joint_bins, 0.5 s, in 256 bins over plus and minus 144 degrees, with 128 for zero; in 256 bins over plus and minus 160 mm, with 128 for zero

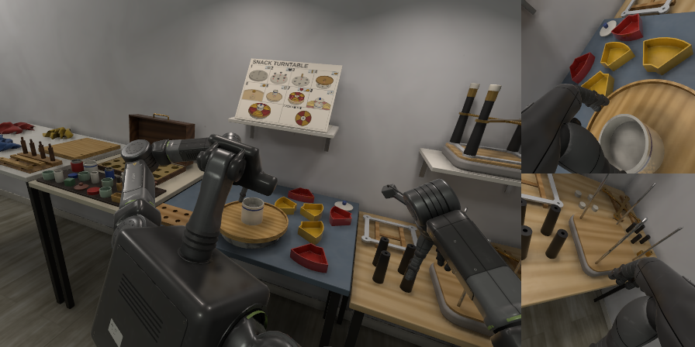R joints 145 65 -89 112 -99 101 -115, 519 -328 194, 0 0 -100, 92 -39 0, 96, tips 15 -12 123, 21 106 124, 4 106 125, -13 107 122, -28 104 102. L joints 149 60 -104 113 89 -75 46, 543 242 150, 0 1 -100, -99 15 0, 96, tips 15 11 123, 23 -105 125, 6 -105 125, -10 -41 66, -22 -40 59. Torso joints 81. Base. Camera -129 -358 594, 71 61 -37, 67 -74 8

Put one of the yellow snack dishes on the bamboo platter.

128 128 128 128 128 128 128 255 128 128 128 128 128 128 128 128 128 128 128 128 128 128 128 124 120 127 112 129 132 120 143 128 110 128 128 143 128 129 145 128 128 128 128 128 128 128 128 128 128 128
